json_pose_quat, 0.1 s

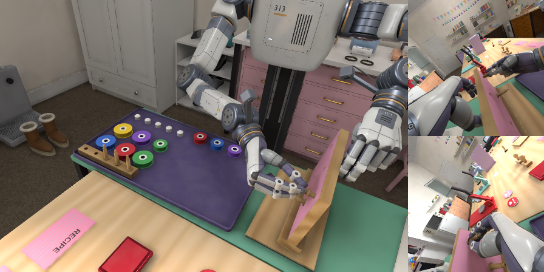R 682 155 155, 19 98 -6, 95 -19 -25, 0, tips 16 37 124, 24 55 126, 6 48 125, -10 42 60, -22 41 55. L 587 237 162, 28 -16 -95, -96 4 -29, 46, tips 15 -16 124, 23 -77 125, 7 -77 125, -10 -40 66, -21 -39 59. Base. Camera 1086 122 535, -73 -31 -60, -43 90 6
{"right": {"position": [0.682, 0.155, 0.155], "rotation": [0.502, -0.615, -0.388, -0.468], "gripper": 0.000, "thumb": [0.016, 0.037, 0.124], "index": [0.024, 0.055, 0.126], "middle": [0.006, 0.048, 0.125], "ring": [-0.010, 0.042, 0.060], "little": [-0.022, 0.041, 0.055]}, "left": {"position": [0.587, 0.237, 0.162], "rotation": [0.049, -0.674, 0.721, -0.154], "gripper": 0.046, "thumb": [0.015, -0.016, 0.124], "index": [0.023, -0.077, 0.125], "middle": [0.007, -0.077, 0.125], "ring": [-0.010, -0.040, 0.066], "little": [-0.021, -0.039, 0.059]}, "base": [0.000, 0.000, 0.000]}

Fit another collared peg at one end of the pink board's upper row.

{"right": {"position": [0.682, 0.156, 0.154], "thumb": [0.016, 0.041, 0.123], "index": [0.023, 0.050, 0.125], "middle": [0.006, 0.049, 0.125], "little": [-0.021, 0.041, 0.055]}, "left": {"position": [0.587, 0.236, 0.162], "thumb": [0.015, -0.015, 0.125], "index": [0.024, -0.078, 0.125]}}
